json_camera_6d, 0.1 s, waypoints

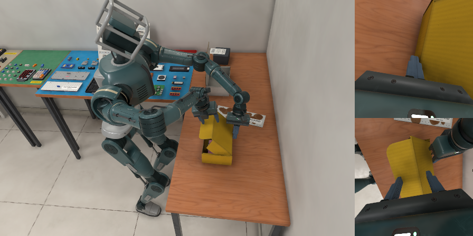R 160 12 1279, 36 55 76, 93 -12 -35, 62. L 297 93 1354, -7 92 40, -98 -13 12, 0. Base. Camera 1099, -8 -71 -70
{"right": {"position": [0.160, 0.012, 1.279], "rotation": [0.099, -0.826, 0.555, 0.929, -0.123, -0.349], "gripper": 0.062}, "left": {"position": [0.297, 0.093, 1.354], "rotation": [-0.159, 0.382, -0.910, -0.985, -0.129, 0.118], "gripper": 0.000}, "base": [0.000, 0.000, 0.000]}

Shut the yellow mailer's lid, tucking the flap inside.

{"right": {"position": [0.161, 0.021, 1.287], "rotation": [0.087, -0.827, 0.556, 0.930, -0.133, -0.344], "gripper": 0.062}, "left": {"position": [0.297, 0.093, 1.354], "rotation": [-0.151, 0.374, -0.915, -0.986, -0.123, 0.113], "gripper": 0.001}, "base": [0.000, 0.001, 0.000]}
